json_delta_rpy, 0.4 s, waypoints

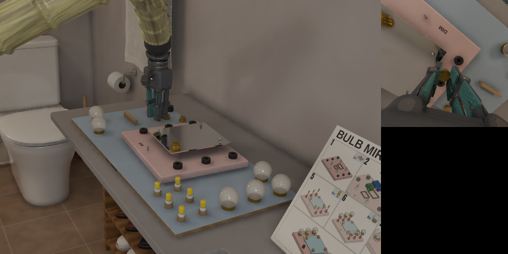R 743 -208 111, 1 0 -100, -9 100 0, 21. Camera -125 -1363 652, 61 70 -38, 76 -65 4

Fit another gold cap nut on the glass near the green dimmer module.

{"arm": {"position": {"x": -24.5, "y": -41.5, "z": -3.1}, "rotation": {"roll": -0.1, "pitch": 0.5, "yaw": 20.6}, "grip": 0.10}}
